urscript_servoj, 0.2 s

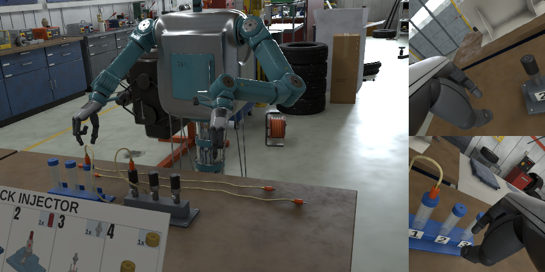R joints 50 23 -49 91 10 -79 67, 608 -165 174, 21 8 -98, 92 -34 17, 14, tips 16 26 124, 15 67 125, 6 43 74. L joints 39 40 -39 103 12 -77 68, 574 293 174, 24 -4 -97, -87 -45 -20, 13, tips 15 -27 124, 15 -67 126, 7 -44 74. Torso joints 392. Base. Camera 1588 763 630, -84 -42 -34, -43 90 -5
servoj([0.8684, 0.4090, -0.8491, 1.5836, 0.1665, -1.3743, 1.1687]) # right
rq_move(219) # right
set_thumb([0.016, 0.026, 0.124]) # right
set_index([0.015, 0.067, 0.125]) # right
set_middle([0.006, 0.043, 0.074]) # right
servoj([0.6814, 0.6981, -0.6745, 1.7896, 0.2109, -1.3418, 1.1820]) # left
rq_move(219) # left
set_thumb([0.015, -0.027, 0.124]) # left
set_index([0.015, -0.067, 0.126]) # left
set_middle([0.007, -0.044, 0.074]) # left
set_torso([0.392])
set_base([0.000, 0.000, 0.0000])

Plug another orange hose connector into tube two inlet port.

servoj([0.8876, 0.4159, -0.9255, 1.6063, 0.1381, -1.4650, 1.0798]) # right
rq_move(218) # right
set_thumb([0.015, 0.026, 0.124]) # right
servoj([0.6700, 0.8112, -0.7070, 1.8139, 0.2395, -1.3581, 1.0667]) # left
rq_move(221) # left
set_thumb([0.016, -0.026, 0.125]) # left
set_index([0.015, -0.066, 0.125]) # left
set_middle([0.007, -0.043, 0.074]) # left
set_base([0.000, 0.000, -0.0001])
